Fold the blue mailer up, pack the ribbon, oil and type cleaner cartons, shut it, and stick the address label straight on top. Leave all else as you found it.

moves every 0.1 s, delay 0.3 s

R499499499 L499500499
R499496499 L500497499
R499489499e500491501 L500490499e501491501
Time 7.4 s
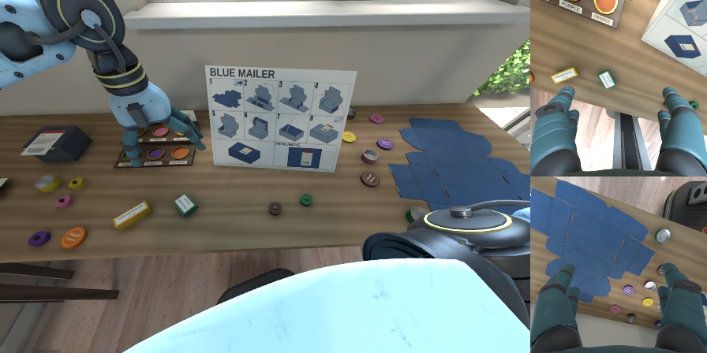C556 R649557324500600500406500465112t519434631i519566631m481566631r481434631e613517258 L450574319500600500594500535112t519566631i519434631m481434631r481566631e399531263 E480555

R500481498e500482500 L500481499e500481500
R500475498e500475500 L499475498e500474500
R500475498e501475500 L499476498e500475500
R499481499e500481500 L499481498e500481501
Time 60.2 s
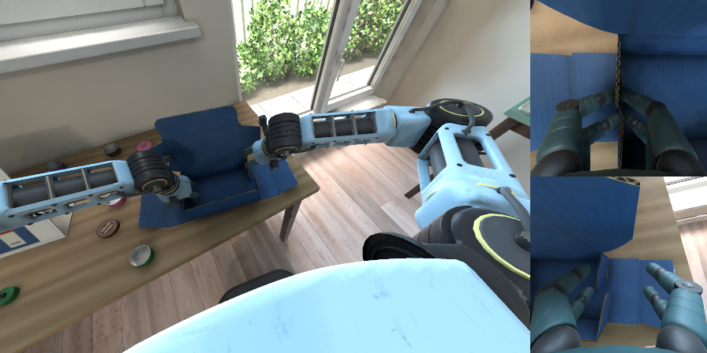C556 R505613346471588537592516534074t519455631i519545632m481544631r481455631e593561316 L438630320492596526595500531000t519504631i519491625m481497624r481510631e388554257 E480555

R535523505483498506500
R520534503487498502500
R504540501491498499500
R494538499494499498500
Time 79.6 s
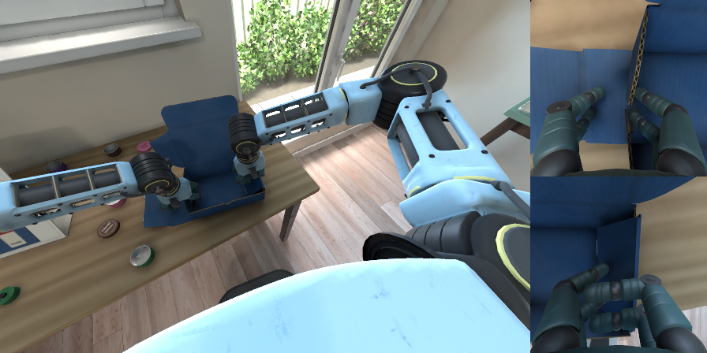C556 R491623336495598519594499533000t519480631i519479585m481479584r481484627e569551327 L437633319490597523594502533036t519526631i519474631m481459632r481523630e389554258 E480555

Lm500527497r500504502
Lm500527496
Lm500526495r500504502
Lm500524495
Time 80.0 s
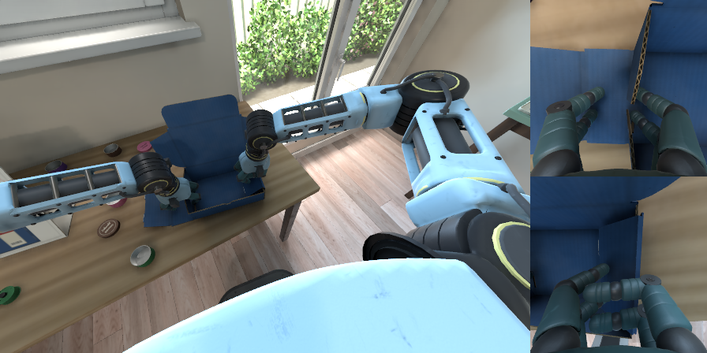C556 R491623336481597515593513533000t519480631i519479585m481479584r481484627e575553325 L437633319490597523594502533036t519526631i519474631m481464632r481524630e389554258 E480555

Lm500517496r500505503
Lm500500501r500508504
R499500500t500490500r500492500 Lm500487503r500510504
Rt500484500r500491500 Lm500484503
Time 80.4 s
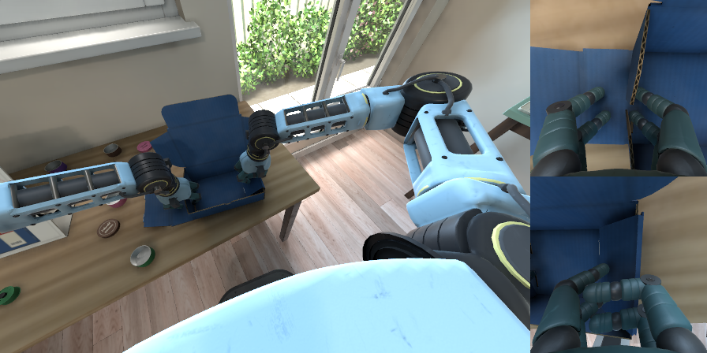C556 R491623336481597514593514533000t519480631i519479585m481479584r481484627e575553325 L437633319492597524594500533036t519526631i519474631m481488628r481522629e388554257 E480555

Lm500485503r500512505
Rr500491500 Lm500485503r500513505
Rr500490500 Lm500485503r500514505
Rr500490499 Lm500485502r500515504
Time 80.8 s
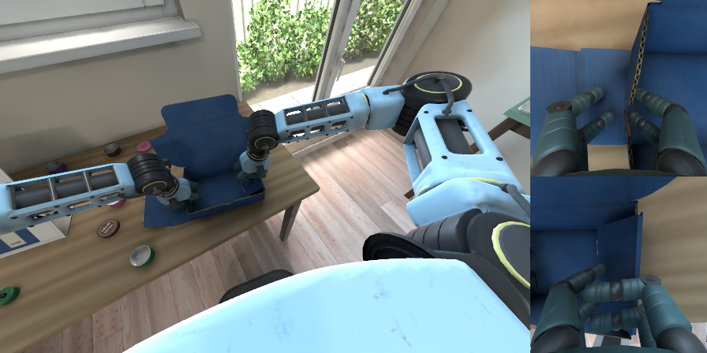C556 R490623336481597514593514533000t519467631i519479585m481479584r481476627e575553325 L437633319493597524594499533036t519526631i519474631m481483629r481521629e388555257 E480555

Rr500489499 Lm500486502r500516504
Rr500489499 Lm500487502r500517504
Rr500488499 Lm500488503r500518504
Rr500491500 Lr500519504
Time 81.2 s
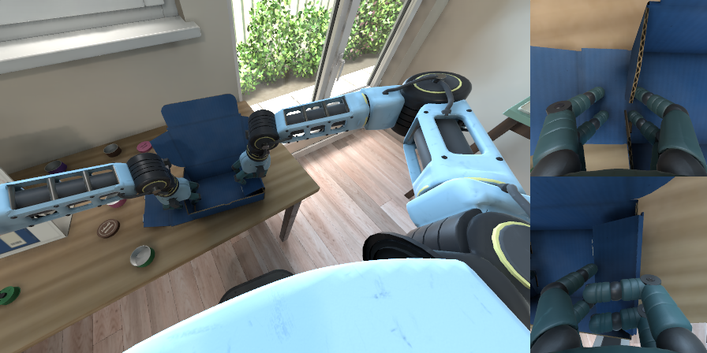C556 R490623336481597514593514533000t519465631i519479585m481479584r481467627e575553325 L437633319493597524594499533036t519526631i519474631m481476630r481521630e388554257 E480555

Rr500497501 Lr500520503
Rr500505501 Lm500489503r500521503
Rr500508501 Lr500522503
Lr500522503
